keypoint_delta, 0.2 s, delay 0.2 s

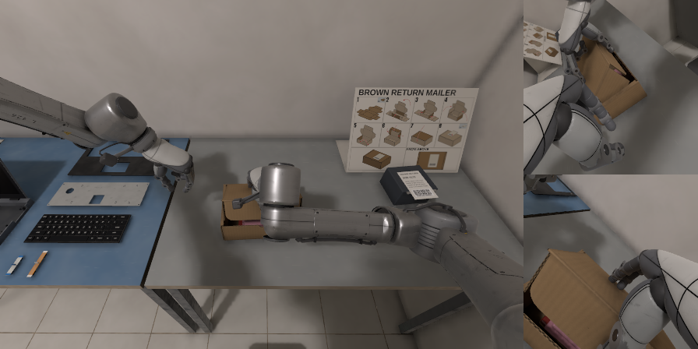R -10 545 409, -1 100 6, -25 -6 97, 99, tips 9 -7 133, 26 109 135, 7 107 135, -11 44 71. L -226 500 415, -14 99 -1, -99 -14 -5, 9, tips 16 -32 134, 17 -69 135, 7 -47 80, -11 -43 71. Base. Head 0 47. Camera 659, 0 73 68, 100 0 0

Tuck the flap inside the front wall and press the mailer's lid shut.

R495511516508478469514520444t500508502i500495501m500498500r500500499 L500500501495500499504501499t500501501i500500500m500500500r500500500 B500500500
